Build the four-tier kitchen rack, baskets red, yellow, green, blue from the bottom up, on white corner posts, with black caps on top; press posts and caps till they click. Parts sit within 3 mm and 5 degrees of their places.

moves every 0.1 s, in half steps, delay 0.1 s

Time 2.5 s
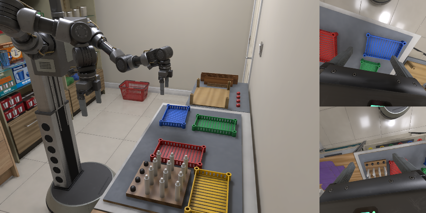C526 R430611473500600500523500597110e373518463 L506636579500600500523500597110e446606622

hold
B500500497
B500500489
B500500477
R496500498 B500500464
L497498495 B500500453
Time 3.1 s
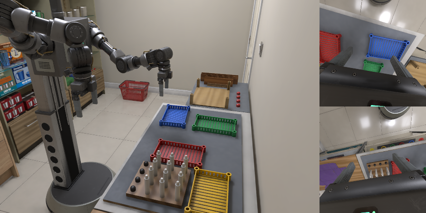C526 R424611469500600500527500596110e369518463 L504636573500600500527500596110e446607619

B500500445
R496500498 B500500438
L500500500 B500500430
B500500426
R498498501 L497498499 B500500422
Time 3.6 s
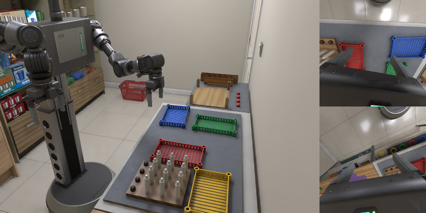C526 R390611455500600500548500588110e337518461 L491636537500600500548500588110e445606597

B500500421
B500500421
R498500501 B500500423
B500500426
B500500432
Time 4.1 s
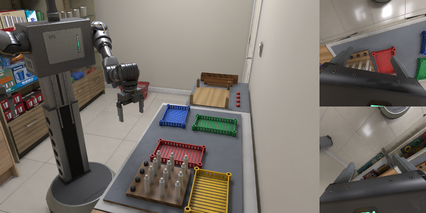C526 R342611448500600500572500570110e293518470 L463635498500600500572500570110e437606568

B500500440
B500500447
R504498502 L504500502 B500500456
B500500466
R506498501 L504500502 B500500478
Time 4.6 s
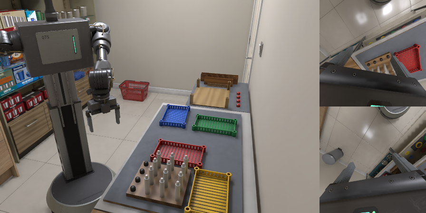C526 R310611452500600500584500554110e264518484 L438635477500600500584500554110e426606550

B500500490
L507502503 B505500498
R504500499 B514500501
B526500501
B537500501
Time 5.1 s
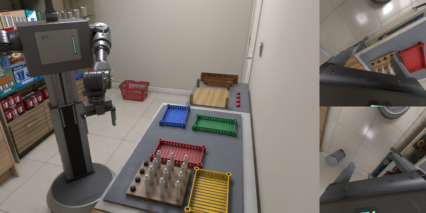C526 R307610451500600500586500552110e261518486 L437635472500600500586500552110e425607545

L503506491 B547500501
B556500500
B560500500
B563500500
B564500501
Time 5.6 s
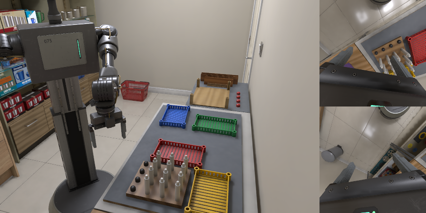C526 R323611426500600500585500552110e274518463 L452636447500600500586500552110e438607523

B562500501
B558500500
B552500500
B544500500
B534500500
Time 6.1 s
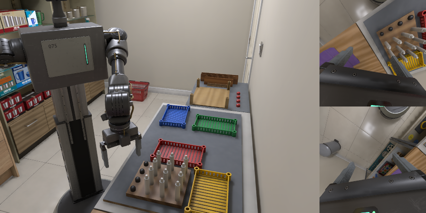C526 R339611399500600501585500552110e291518436 L468636420500600500585500552110e455607496

B522500500
B510500501
B503500504
B499500512
B499500524
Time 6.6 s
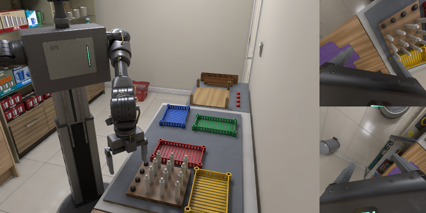C526 R344611392500600500585500553110e297518426 L473636414500600500585500552110e461606487

R506500498 L504502499 B500500535
B500500545
R509500499 L509504499 B500500553
R504498502 B500500561
B500500567
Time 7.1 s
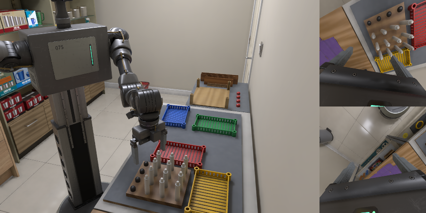C526 R370611388500600500576500565110e315518416 L494636430500600500576500565110e469607498

B500500573
L501500502 B500500576
R503500501 B500500580
B500500580
L499498503 B500500581
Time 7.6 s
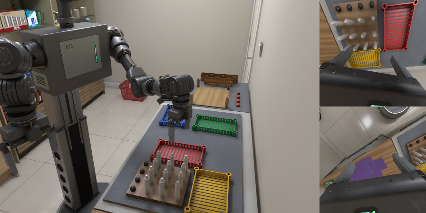C526 R416611391500600500555500584110e354518403 L523636466500600500555500584110e480607524

B500500578
B500500577
B500500571
B500500563
B500500556
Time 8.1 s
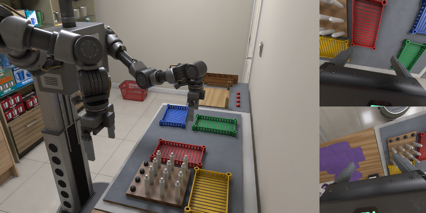C526 R459611407500600500529500596110e398518401 L540636509500600500529500596110e483607553

B500500549
R496500498 L496498498 B500500540
B500500529
R496500498 B500500518
L498500497 B500500508
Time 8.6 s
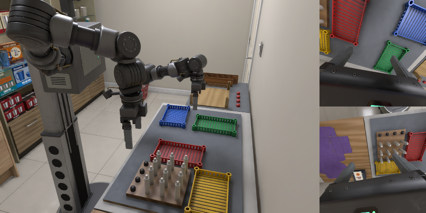C526 R479611421500600500514500599110e423518406 L545636534500600500514500599110e481607570

R496500498 L497498495
L498498497
hold
hold
R501498502
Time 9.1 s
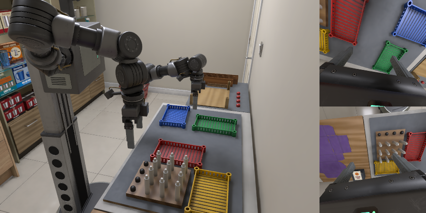C526 R480611421500600500513500599110e424518406 L544635534500600500514500599110e481607571

hold
hold
hold
L501500502
L508502509501502497500
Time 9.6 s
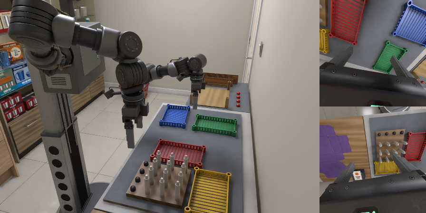C526 R480611421500600500513500599110e424518406 L544635534500600500514500599110e481607571

L522502522502506492500
L536504536504512485500
L550506553509520477500
L563506569512528471500
L571506577517540464500
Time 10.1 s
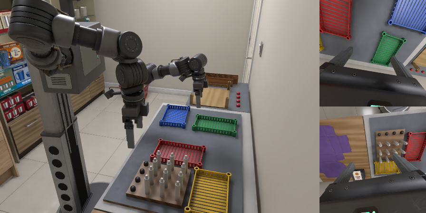C526 R480611421500600500513500599110e424518406 L553636543513599504524493597110e483608576

L566510566525560459500
L544518530535584459500
L532510505547600459500
L547474512553596453500e507518587
L568438536555584449500e524492607
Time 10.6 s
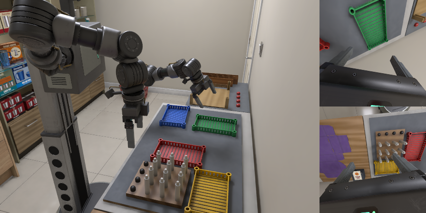C526 R480611421500600500513500599110e424518406 L567639553552585509569452555110e483617593

L574422554558578449500e531472619
L561428558561576454500e529460625
L540444555568578462500e522452630
L517462554574578467500e511446632
L500484558574574474500e501442631
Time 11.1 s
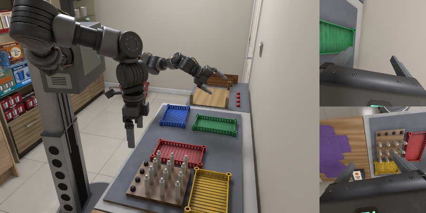C526 R480611421500600500513500599110e424518406 L581622566584554498551420468110e489610623

L489496570572568481500e492438628
L485500589568562486500e484430627
L477504602564554491500e475426620
L468512610557548495500e463430614
L456518611552544502500e456430607
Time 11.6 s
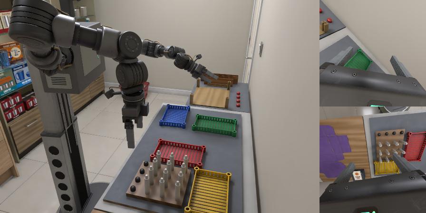C526 R480611421500600500513500599110e424518406 L577622587585549481505456411110e486594656

L448526609547540505500e449436597
L442528604541536507500e446442584
L439530596533532509500e444454574
L439528589527528511500e446458563
L440528576522522512500e453464548
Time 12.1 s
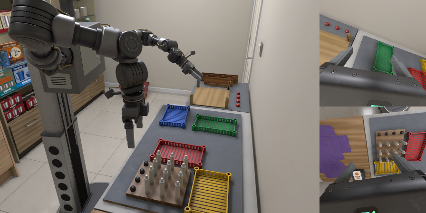C526 R480611421500600500513500599110e424518406 L562629613575561474475490404110e473578680

L446524563518518509500e456472542
L453518548513516508500e462480533
L466514535509512506500e473488521
L478508522506506506500e484490513
L489504509
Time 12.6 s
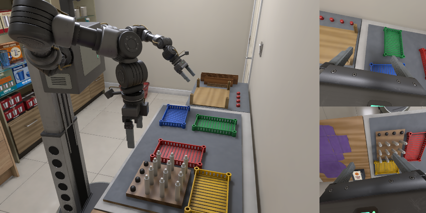C526 R480611421500600500513500599110e424518406 L550634627566570473462500408110e462572690

hold
L500500500
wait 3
R499500498
R497498492499498498500
R493498483499496496500
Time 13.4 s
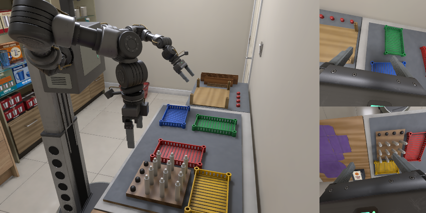C526 R480611421500600500513500599110e424518406 L550635628565571473462500408110e461571691

R491496475498496494500
R486498468499494491500e464504486
R483498463498492489500e456504484
R480500460498490489500e451510480
R478502457497488488500e444516477
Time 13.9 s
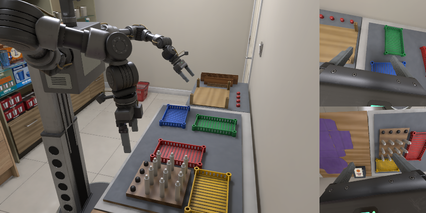C526 R477610413507600499508501600110e416519403 L550635628565571473462500408110e461571690

R475506456497486488500e440524475
R474512457497484485500e434532474
R474520462496480483500e432540474
R477526470496478483500e434548474
R480532477496474483500e437560475
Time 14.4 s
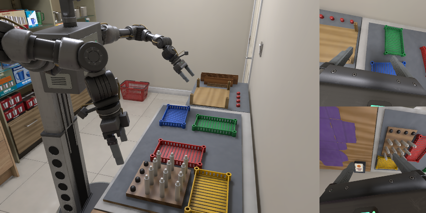C526 R471613403520598499493503600110e400526396 L550635628565571473462500408110e461571691

R488540486495472482500e441570477
R497546492492470481500
R508550497488470482500
R519552504484466480500e473598485
R532552512479464480500e487610487
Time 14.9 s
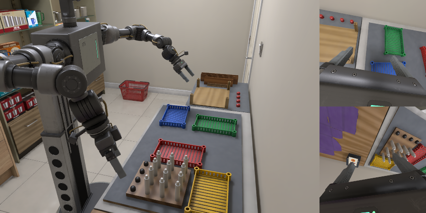C526 R470624400536593499468513594110e386544390 L550634628565571473462500408110e461571691

R547552524475462481500
R558546536471460481500e526600499
R569538550469456482500e538592503
R584524564466452482500e560588510
R589514580462448482500e573584516
